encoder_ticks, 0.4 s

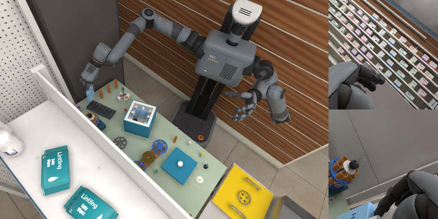R joints -38 99 23 95 78 -30 1, 528 -650 213, 16 -34 -93, 99 10 13, 4, tips 16 30 123, 24 57 125, 6 45 65, -13 42 58. L joints 19 47 9 143 -142 52 -71, 485 80 480, 49 -87 -1, -85 -48 -21, 96, tips 17 13 122, 29 -106 123, 6 -107 125, -18 -107 121. Torso joints 546. Camera 1035 -58 1049, -56 -14 -82, -40 91 12
1616,3174,2315,3132,2931,1706,2056,4,16,30,123,24,57,125,6,45,65,-13,42,58,2259,2582,2150,3674,432,2638,1237,96,17,13,122,29,-106,123,6,-107,125,-18,-107,121,546

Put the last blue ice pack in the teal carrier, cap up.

1639,3112,2433,3206,3094,1593,1782,0,17,38,121,23,49,122,6,45,65,-13,42,58,2257,2582,2150,3674,431,2638,1237,96,17,13,122,29,-106,124,6,-107,125,-18,-107,121,547
